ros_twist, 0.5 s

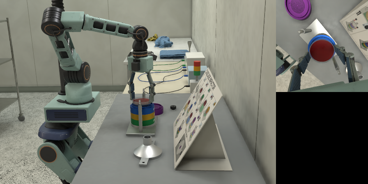R 362 -162 1000, 0 -1 -100, 90 -44 1, 85. Base. Camera 501 -1590 1442, -10 95 -28, 99 10 -4

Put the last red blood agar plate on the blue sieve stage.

twist: {linear: {x: 0.000, y: 0.000, z: -0.020}, angular: {x: 0.00, y: 0.00, z: 0.00}}
gripper: {position: 0.080}
cmd_vel: {linear: {x: 0.000, y: 0.000}, angular: {z: 0.000}}
